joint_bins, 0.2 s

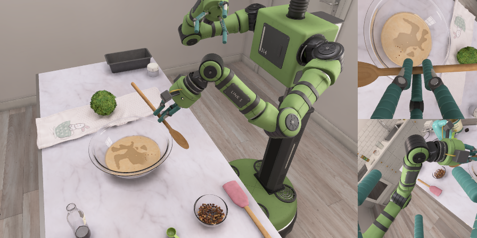R joints 75 14 -31 121 -114 83 33, 436 76 454, 44 84 -32, 86 -49 -11, 102. L joints 64 27 -33 90 49 -91 -91, 651 152 240, 59 -26 -76, 59 -51 63, 17. Torso joints 802. Camera 855 798 794, -29 -71 -64, -92 38 0

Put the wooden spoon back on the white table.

128 128 128 128 128 128 128 255 131 127 124 122 119 116 146 3 128
